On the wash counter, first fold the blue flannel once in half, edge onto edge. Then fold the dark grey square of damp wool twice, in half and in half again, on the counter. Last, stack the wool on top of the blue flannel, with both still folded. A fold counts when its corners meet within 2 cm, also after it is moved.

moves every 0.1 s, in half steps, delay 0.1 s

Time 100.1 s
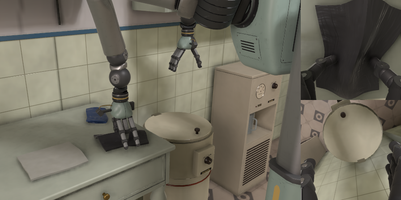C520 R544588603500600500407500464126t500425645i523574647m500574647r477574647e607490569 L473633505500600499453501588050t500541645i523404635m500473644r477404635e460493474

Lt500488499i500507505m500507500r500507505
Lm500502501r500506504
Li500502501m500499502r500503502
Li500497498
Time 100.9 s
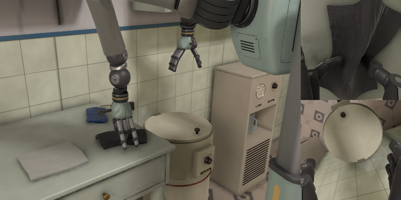C520 R544588603500600500407500464126t500425645i523574647m500574647r477574647e607490569 L473633505500600499453501588030t500529644i523410639m500481644r477410639e460493474

Lt500491499m500509498r500507504
Lt500491498i500500499m500507498r500507504
Lt500492499i500499499m500506499r500507504
Lt500493499m500506499r500506503
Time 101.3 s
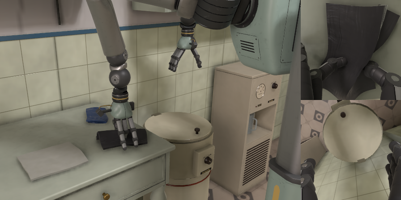C520 R544588603500600499407500464126t500425645i523574647m500574647r477574647e607490569 L473633505500600499453501588014t500521643i523415642m500489643r477418643e460493474

Lt500493499m500506499
Lt500493498m500507498r500503501
Lt500493498m500507498
Lm500507498
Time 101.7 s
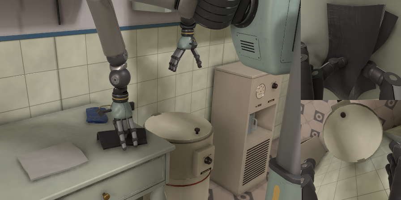C520 R544588603500600500407500464126t500425645i523574647m500574647r477574647e607490569 L473633505500600499453501588009t500518643i523416643m500491643r477422645e460493474

Lt500494499m500507498
Lt500494499
Lm500507498
Lt500493498m500509497
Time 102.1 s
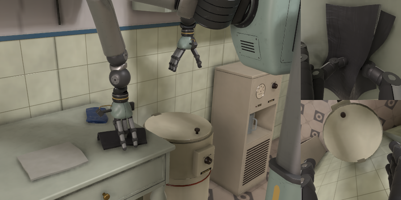C520 R544588603500600500407500464126t500425645i523574647m500574647r477574647e607490569 L473633505500600499453501588008t500516643i523416643m500491644r477423645e460493474

L502500499t500493498m500510496
L502498499t500493498
L500496500t500493498m500510496
L500494500m500510496
